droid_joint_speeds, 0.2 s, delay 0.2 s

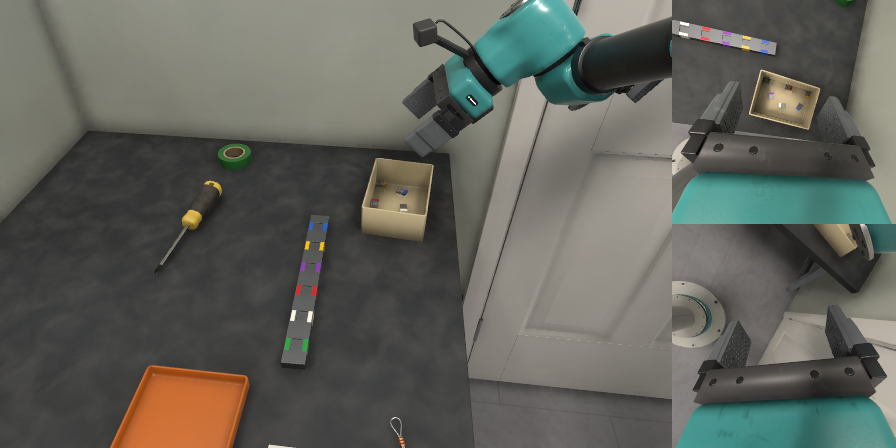R joints -2 11 127 12 16 92, 504 -257 1021, 45 37 -81, 88 -34 33, 94. L joints -34 66 69 -71 59 -73, 790 -130 980, 59 36 -72, 52 -85 0, 94. Camera 513 442 1342, 45 -60 -66, -81 -59 0

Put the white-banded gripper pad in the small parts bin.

[0.00, 0.00, 0.00, 0.00, 0.00, 0.00, 0.00, 0.00, 0.00, 0.00, 0.00, 0.00, 0.00, 0.00]
